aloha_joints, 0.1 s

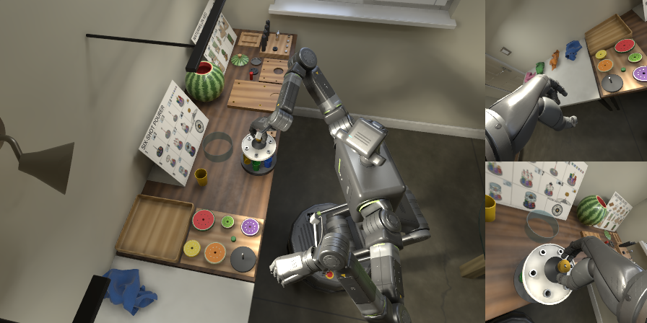R joints 153 49 -122 127 91 -100 121, 417 -268 186, -1 1 -100, 57 -82 -1, 34, tips 15 23 124, 24 71 125, 6 72 125, -10 42 57, -22 41 52. L joints 127 70 -68 107 91 -103 36, 434 351 320, 0 0 -100, -100 0 0, 33, tips 15 -13 125, 15 -80 126, 6 -43 74, -10 -41 66, -22 -39 59. Torso joints 175. Base. Camera 567 596 1314, -5 -55 -83, -99 13 -3
[2.216, 1.223, -1.182, 1.873, 1.580, -1.797, 0.637, 0.35, 0.015, -0.013, 0.125, 0.015, -0.080, 0.126, 0.006, -0.043, 0.074, -0.010, -0.041, 0.066, -0.022, -0.039, 0.059, 2.667, 0.858, -2.125, 2.216, 1.595, -1.746, 2.105, 0.35, 0.015, 0.023, 0.124, 0.024, 0.071, 0.125, 0.006, 0.072, 0.125, -0.010, 0.042, 0.057, -0.022, 0.041, 0.052, 0.175, 0.000, 0.000, 0.000]

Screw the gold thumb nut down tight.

[2.219, 1.221, -1.181, 1.871, 1.580, -1.800, 0.636, 0.35, 0.015, -0.013, 0.125, 0.015, -0.079, 0.126, 0.006, -0.043, 0.074, -0.010, -0.040, 0.065, -0.021, -0.039, 0.059, 2.637, 1.094, -2.022, 2.310, 1.452, -1.574, 1.546, 0.39, 0.015, 0.021, 0.124, 0.024, 0.073, 0.125, 0.006, 0.073, 0.125, -0.010, 0.040, 0.061, -0.022, 0.040, 0.056, 0.174, 0.000, 0.000, 0.000]
